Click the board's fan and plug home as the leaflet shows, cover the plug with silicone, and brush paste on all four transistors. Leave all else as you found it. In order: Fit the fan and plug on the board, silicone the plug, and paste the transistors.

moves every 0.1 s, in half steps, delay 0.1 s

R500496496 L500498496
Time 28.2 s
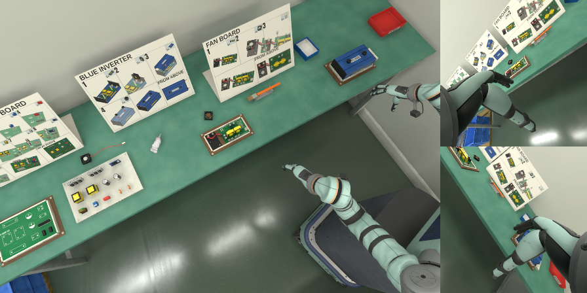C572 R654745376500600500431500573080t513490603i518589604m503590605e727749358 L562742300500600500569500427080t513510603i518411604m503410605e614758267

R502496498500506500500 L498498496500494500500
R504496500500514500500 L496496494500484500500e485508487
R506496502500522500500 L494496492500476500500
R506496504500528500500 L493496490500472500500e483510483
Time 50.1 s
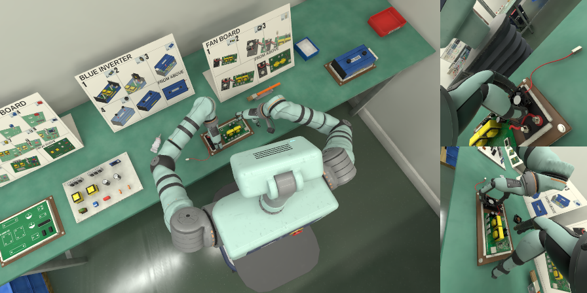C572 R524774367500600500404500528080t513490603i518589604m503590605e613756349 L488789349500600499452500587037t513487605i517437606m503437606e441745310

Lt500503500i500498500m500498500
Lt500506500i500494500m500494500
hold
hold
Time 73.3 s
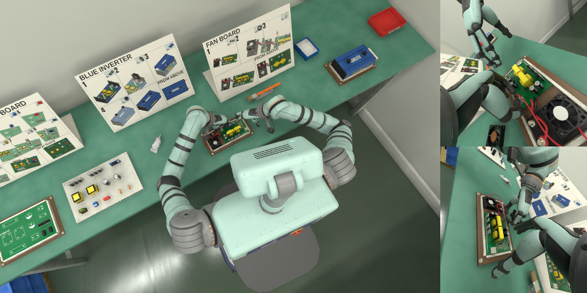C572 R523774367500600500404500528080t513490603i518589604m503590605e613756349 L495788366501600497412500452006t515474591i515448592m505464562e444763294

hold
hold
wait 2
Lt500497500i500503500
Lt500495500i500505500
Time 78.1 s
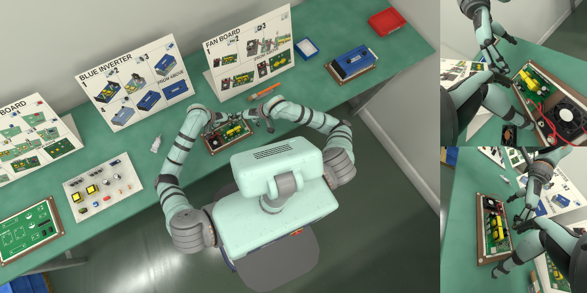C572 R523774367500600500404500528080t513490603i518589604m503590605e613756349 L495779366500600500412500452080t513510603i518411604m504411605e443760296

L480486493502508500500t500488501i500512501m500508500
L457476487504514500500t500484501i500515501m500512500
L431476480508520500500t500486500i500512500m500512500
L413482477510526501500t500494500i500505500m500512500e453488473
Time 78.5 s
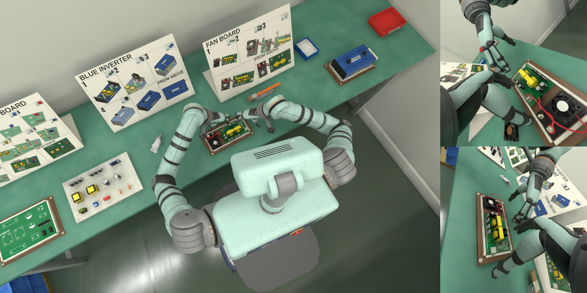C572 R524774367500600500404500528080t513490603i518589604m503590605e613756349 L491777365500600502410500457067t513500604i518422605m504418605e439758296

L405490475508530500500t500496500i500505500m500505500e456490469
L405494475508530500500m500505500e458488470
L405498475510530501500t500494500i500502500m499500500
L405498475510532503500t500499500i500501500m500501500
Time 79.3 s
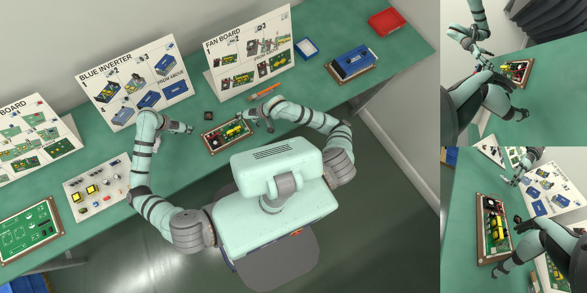C572 R523774367500600500404500528080t513490603i518589604m503590605e613756349 L450775355503599516400503501048t513491604i518430605m503430605e420751282

L407506477510530503500
L409514477508530502500
L427520480506524502500
L447522485506516502500
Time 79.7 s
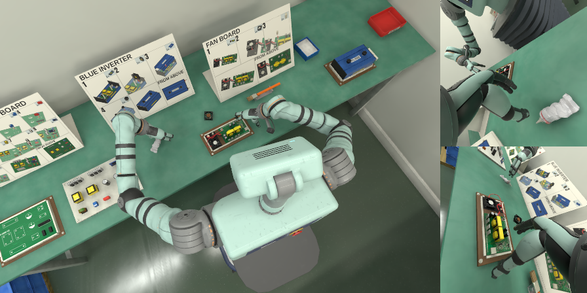C572 R523774367500600500404500528080t513490603i518589604m503590605e613756349 L429776351508597523403502524048t513491604i518430605m503431605e415747279

L471514490504508502500
L492504496500504502500
hold
L502496498
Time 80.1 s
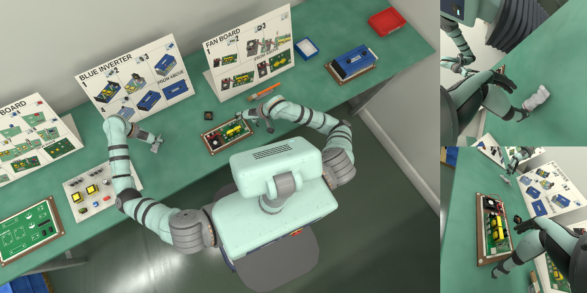C572 R523774367500600500404500528080t513490603i518589604m503590605e613756349 L422780349509597525405501532048t513491604i518430605m503431605e414746279

hold
hold
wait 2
L502498500
L504498500
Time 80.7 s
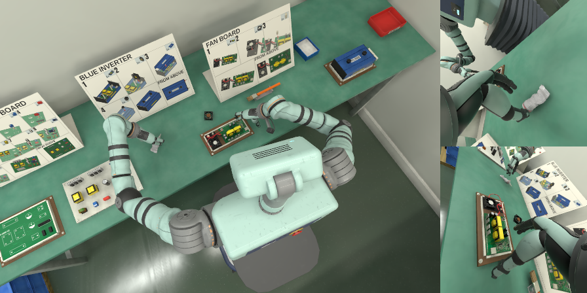C572 R523774367500600500404500528080t513490603i518589604m503590605e613756349 L422780349509597524405500532048t513491604i518430605m503431605e414746279

hold
hold
L502518500
L502536502
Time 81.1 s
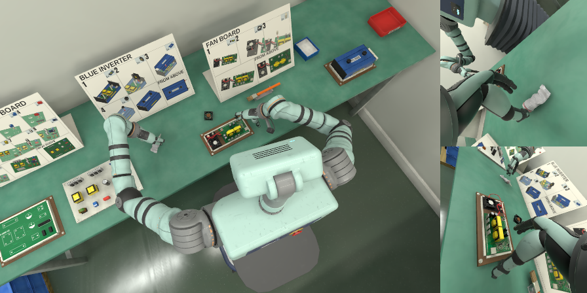C572 R523774367500600500404500528080t513490603i518589604m503590605e613756349 L422782349509597524405500532048t513491604i518430605m503431605e415747279

L500536502
L500530500502498502500e520522505
L502526498
L502524496
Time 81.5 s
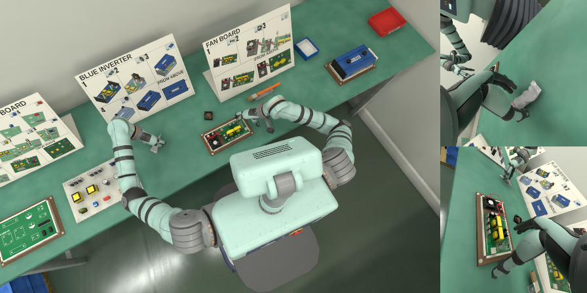C572 R523774367500600500404500528080t513490603i518589604m503590605e613756349 L422789350508597525405500531048t513491604i518430605m503431605e417750280

L502512498
hold
hold
L500498498
Lt500497500i500503500m500503500
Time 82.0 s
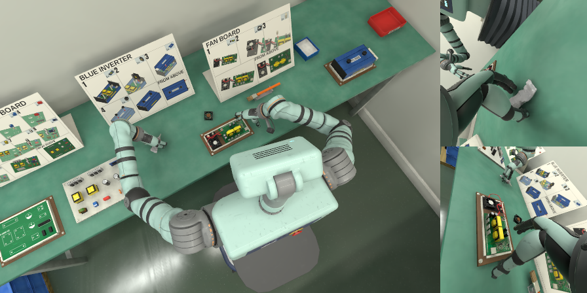C572 R523774367500600500404500528080t513490603i518589604m503590605e613756349 L422792350508597525405500531048t513491604i518430605m503431605e419752280

Lt500495500i500505500m500505500
Li500505500m500505500
Lt500495500i500505500m500505500
Lt500496500i500505500m500505500
Lt500496500i500505500m500505500
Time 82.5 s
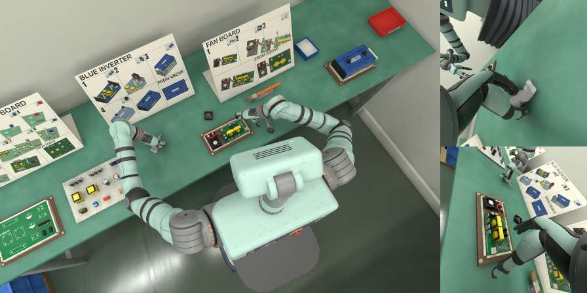C572 R523774367500600500404500528080t513490603i518589604m503590605e613756349 L422792350508597525405500531037t513485604i518435605m504437605e419752280

Lt500496500i500505500m500505500
Lt500496500i500505500m500505500
Lt500496500i500505500m500505500
Lt500501500i500506500m500501500
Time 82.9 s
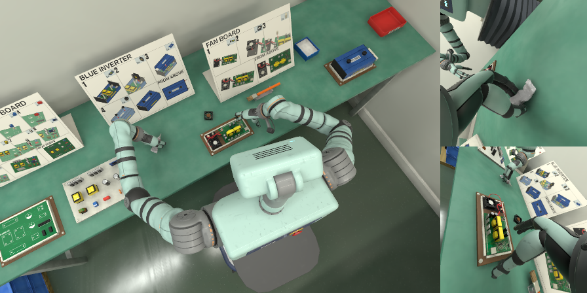C572 R523774367500600500404500528080t513490603i518589604m503590605e613756349 L422792350508597525405500531028t513482604i517440605m504442605e419752280

Li500506500
Lt500498499i500502499m500502499
L500498498t500492499i500503499m500503499
Lt501489498i500504498m500504499
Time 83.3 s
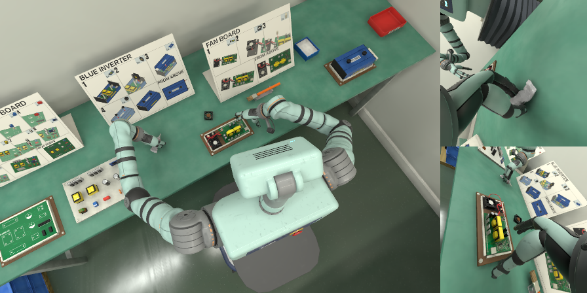C572 R523774367500600500404500528080t513490603i518589604m503590605e613756349 L422792350508597525405500531027t513483604i517443606m503443605e419752280

Li500504499m500503499
Li500505499
Lt500492499
Lm500504499
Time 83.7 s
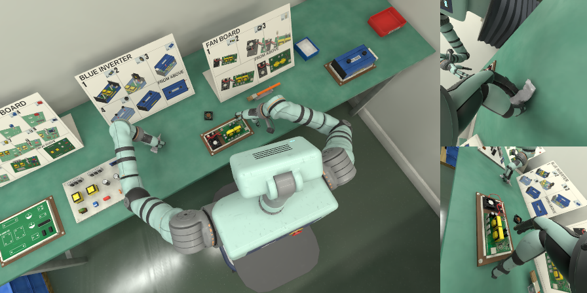C572 R523774367500600500404500528080t513490603i518589604m503590605e613756349 L422792350508597525405500531024t513480604i517443605m503444605e419752280

hold
L502494498
L502474498
L504452500498500500500
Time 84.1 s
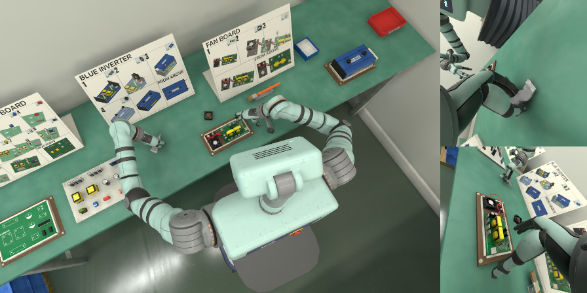C572 R523774367500600500404500528080t513490603i518589604m503590605e613756349 L422792350508597525405499531024t513481604i517443605m503444605e419752280

L516438501494496500500
L532432504490492497500
L550432507482486497500
L566438510476482497500
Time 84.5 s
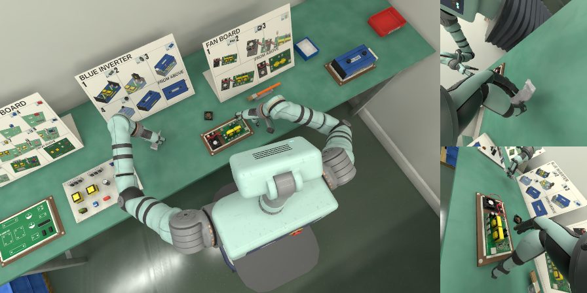C572 R523774367500600500404500528080t513490603i518589604m503590605e613756349 L427778350507598520404502527024t513481605i518443605m503444605e414744281

L575458512472480496500
L577482512472478496500e516496533
L578494510472478496500e522506533
L580496511472478494500
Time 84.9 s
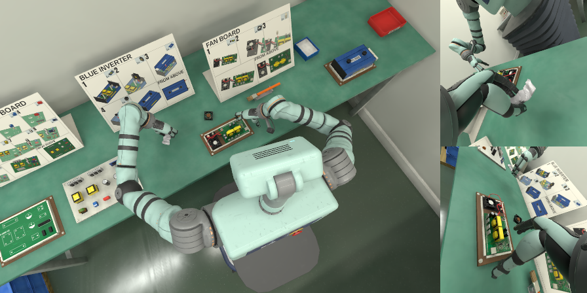C572 R523774367500600500404500528080t513490603i518589604m503590605e613756349 L443771352507600500401507510024t513481605i518443605m503444605e416742288

L578496510472478494500
L577496512472478496500
L577498512472478496500
L578498510472478496500
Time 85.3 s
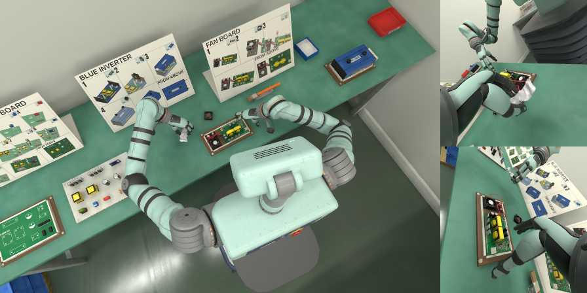C572 R523774367500600500404500528080t513490603i518589604m503590605e613756349 L458771354510598482401509494024t513481605i518443605m503444605e419742293

L576498510472478496500
L576498510474478497500
L576498510474478497500
L574498510474478497500
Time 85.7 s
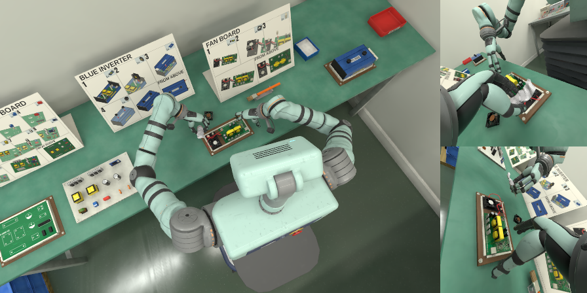C572 R523774367500600500404500528080t513490603i518589604m503590605e613756349 L475771356517592464403508476024t513481605i518443605m503444605e426742300

L566502508476480497500
L558504507480482497500
L548506507484486497500e531514514
L540508504486488497500
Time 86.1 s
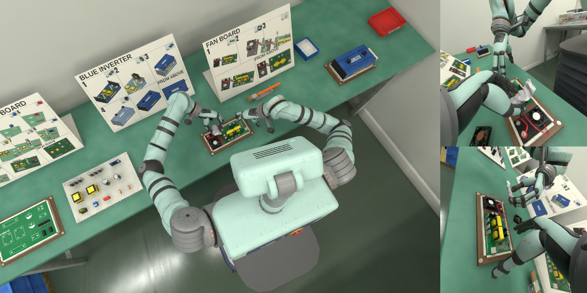C572 R523774367500600500404500528080t513490603i518589604m503590605e613756349 L492772359526582449409503460024t513481605i518443605m503444605e434744306

L534510502488488499500
L530510502490490499500
L518504499
L506500498498498500500
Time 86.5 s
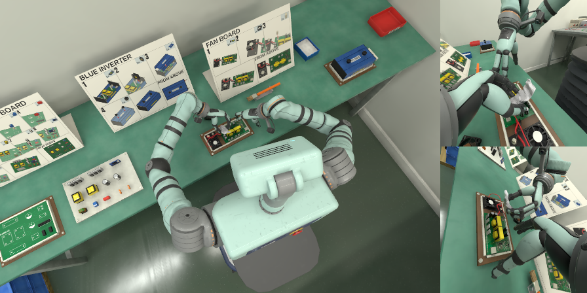C572 R523774367500600500404500528080t513490603i518589604m503590605e613756349 L499774360530577444412500453024t513481605i518443605m503444605e438746307

hold
L498496498
hold
hold
hold
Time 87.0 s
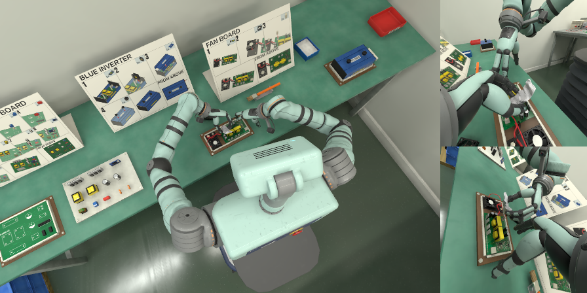C572 R523774367500600500404500528080t513490603i518589604m503590605e613756349 L499774360530577443412500452024t513481605i518443605m503444605e438746307

hold
hold
L498498496
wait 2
L498496498
hold
L500498498
L500508496
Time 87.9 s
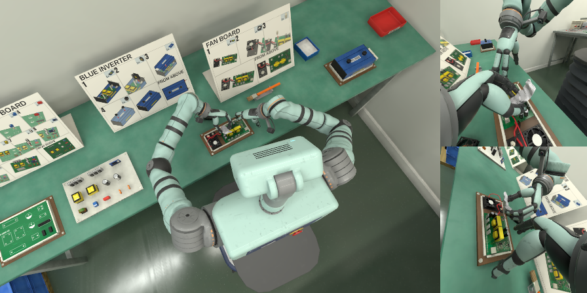C572 R523774367500600500404500528080t513490603i518589604m503590605e613756349 L499775360530577443412500452024t513481605i518443605m503444605e438746307

L500516496500500498500
hold
L500502498
hold
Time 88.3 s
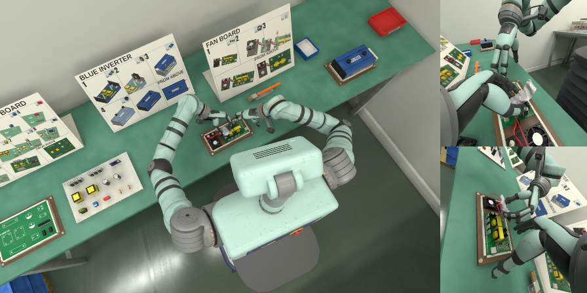C572 R523774367500600500404500528080t513490603i518589604m503590605e613756349 L499777359531576443412500452024t513481605i518443605m503444605e439747307

hold
Lt501489497i500506498m500505498
Lt502478493i500513496m501508497
Lt504468487i499520493m501512495
hold
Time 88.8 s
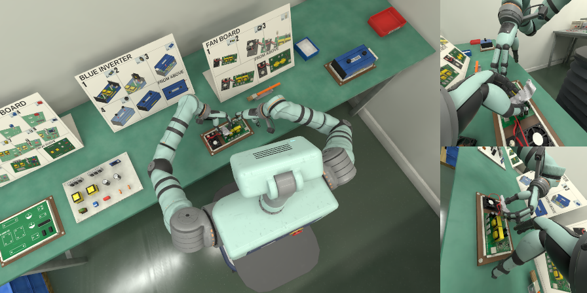C572 R523774367500600500404500528080t513490603i518589604m503590605e613756349 L499777359531576443412500452023t513480604i518443605m503444605e439747307

Lt503469487i499521492m500513495
hold
hold
hold
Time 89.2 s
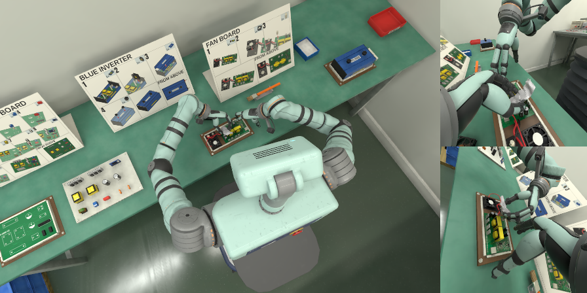C572 R523774367500600500404500528080t513490603i518589604m503590605e613756349 L499777359531576443412500452022t514478604i516443605m504444605e439747307

hold
hold
hold
hold
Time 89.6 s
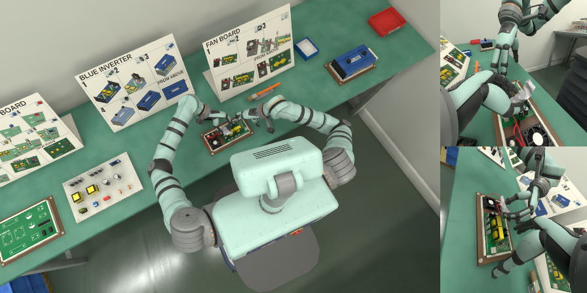C572 R523774367500600500404500528080t513490603i518589604m503590605e613756349 L499777359531576443412500452022t514478604i516443605m503444605e439747307

hold
hold
hold
hold
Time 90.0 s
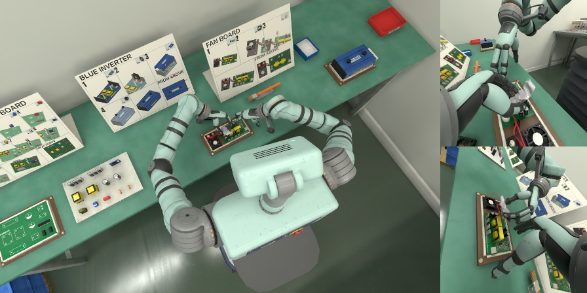C572 R523774367500600500404500528080t513490603i518589604m503590605e613756349 L499777359531576443412500452022t514478604i516443605m503444605e439747307

hold
hold
hold
hold
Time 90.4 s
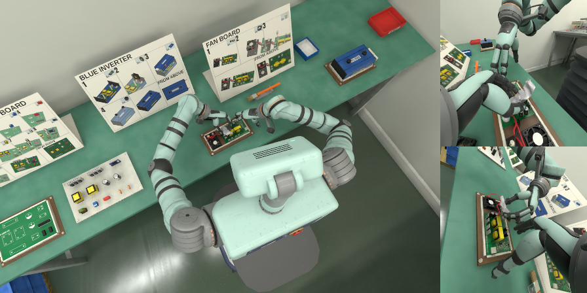C572 R523774367500600500404500528080t513490603i518589604m503590605e613756349 L499777359531576443412500452022t514478604i516443605m503444605e439747307

hold
hold
Lt501469487
hold
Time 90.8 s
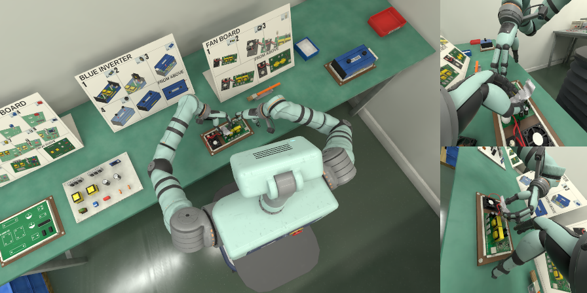C572 R523774367500600500404500528080t513490603i518589604m503590605e613756349 L499777359531576443412500452022t514478604i516443605m503444605e439747307

hold
hold
hold
Lt501475491i501517494m500511495
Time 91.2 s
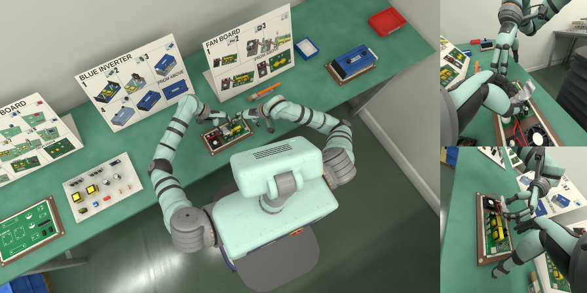C572 R523774367500600500404500528080t513490603i518589604m503590605e613756349 L499777359531576443412500452022t513478604i516444605m503444605e439747307

Lt501479493i501515495m500510496
Lt500483495i501512497m501509497
Lt500485496i500511497m501508497
Lt500486496i499509497
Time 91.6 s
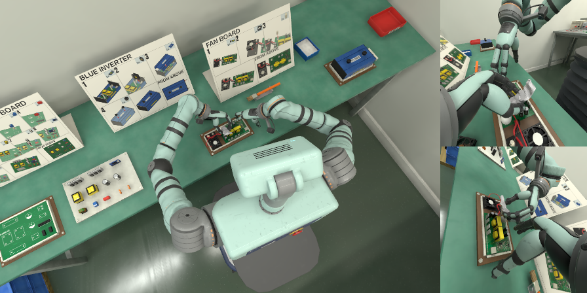C572 R523774367500600500404500528080t513490603i518589604m503590605e613756349 L499777359531576443412500452023t512479604i518444605m504444605e439747307

Lt501486497i499508498m500507497
hold
Ri501500500m501500500
Ri502500500
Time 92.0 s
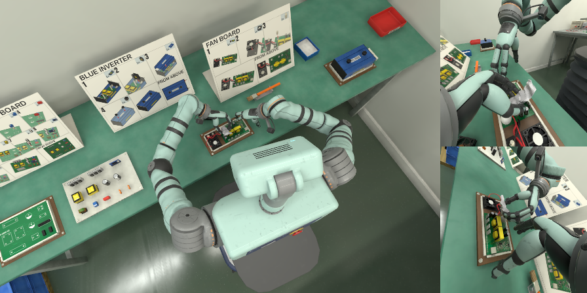C572 R523774367500600500404500528080t513490603i518589604m503590605e613756349 L499777359531576443412500452023t512480604i518444605m504444605e439747307

Rm502500500
hold
hold
hold
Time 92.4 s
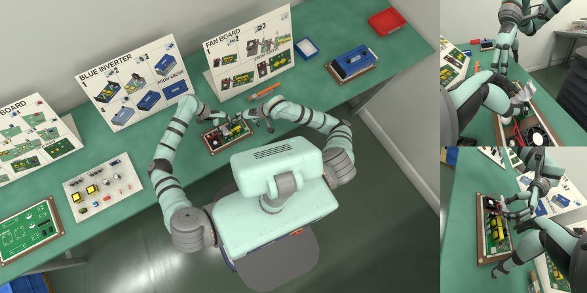C572 R523774367500600500404500528080t513490603i520589604m505590605e613756349 L499777359531576443412500452023t512480605i518444605m504444605e439747307

hold
R507496516500510500500t500502501i500495501m500497500 L496482496t502486497
R514494535500520500500t500508501i500489501m500492500 L492468496504502500500t502487497i500507498
R519494549500526500500t500512501i500486501m500488500 L474470495510508501500m500506498
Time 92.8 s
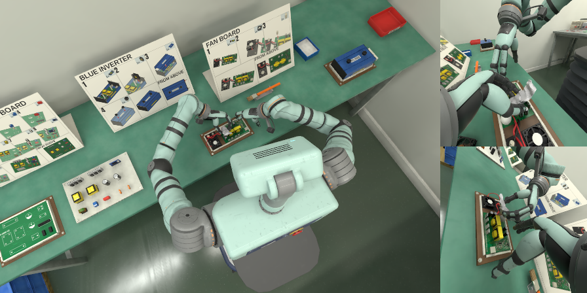C572 R524774369500600500406500533080t513490604i520586605m506588605e614755349 L499775359531577444412501452023t513480605i518444605m504445605e437746307

R525496560502530500500t500511501i500488500m500488500 L454478491516514501500t501488497
R525496562502532500500t500509500i500489500m500488500 L439484486524518503500i500506498
R525496562500534500500t500505499i500489500m500488500 L429488486528520504500
R524496564502534498500t500503498i500496500m500489500e496500504 L425492486526522501500
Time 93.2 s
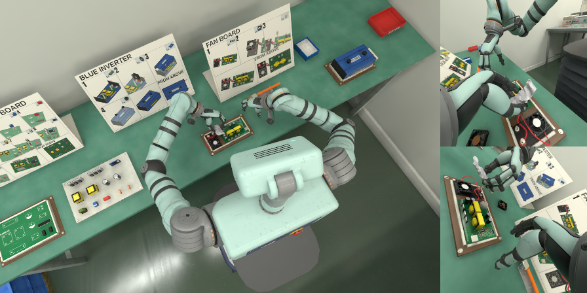C572 R530773383500600499416500554054t513504606i520570606m505573605e616753349 L488771358524585453407505463023t513480605i518444605m503445605e430744303

R524496564502534498500t500508499i500495500m500495500 L425494486526524501500
R525496562502534500500t500503500i500499500m500499500 L425496486528522504500
R525498562502534500500t500509500i500493499m500495499 L425496486528522504500
R525508562502534500500t500502500i500499500m500498500 L425496484528522504500
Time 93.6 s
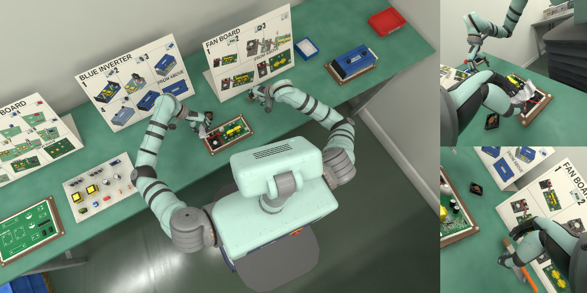C572 R535773396500600500430500571043t513509604i520565606m505566605e615753350 L473771356517593467403510478023t513480604i518444605m503444605e425743298

R525516560502532500500t500505500 L425496484528522504500
R519518549502526498500t500509499i500497499m500496499 L425496486528522504500
R514518535502518498500t501520496i499490498m500490497 L425498486528522504500e483500475
R507510516502510500500t500502500i500499500m500499500 L425498484526522503500e485502475
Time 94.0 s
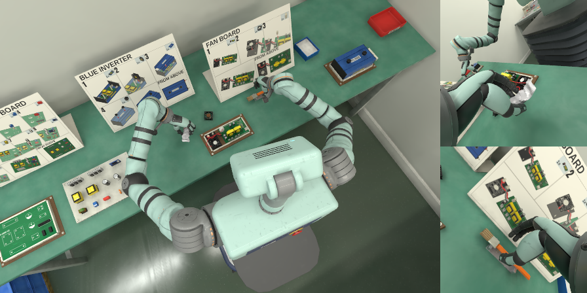C572 R540777409500600500448501586034t513515604i520562605m505563605e613753351 L456771354511598485401510497023t513480604i518444605m503444605e418742291

Rt500494501i501505501m500504501 L425498484526522503500
L425498484528522504500i499506499
R500496498 L427504486528520504500
Ri500501500 L429528486526520503500
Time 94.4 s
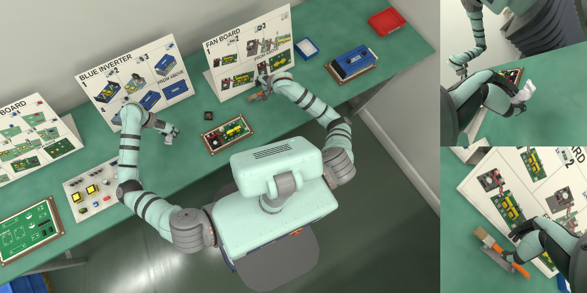C572 R541778411500600500452500588032t513517604i520562605m505562605e612754351 L439771351508600505401507515023t513480604i518443605m503444605e414742285

L435552488524518503500
L449560489518514503500
L466554492512510503500
L484542495508506502500
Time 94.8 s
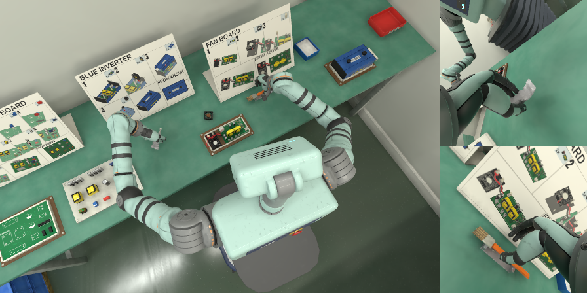C572 R541778411500600500452500588035t513515605i520563605m505563605e612754351 L424781350509597521404502529023t513480604i517443605m503444605e415746280

L496532498
L500526498e518518507
L502524498
L500514498
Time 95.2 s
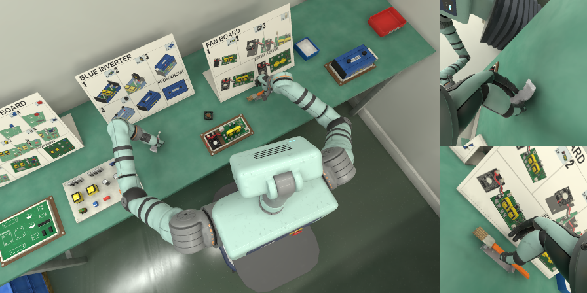C572 R541778411500600500452500588035t513515605i520563605m505563605e612754351 L422790349509597525405500532023t513480604i517443605m503444605e419751280

hold
hold
R498514498 Lt500492499i500505499m500504499
R494530498 Lt500497500i500502500m500501500
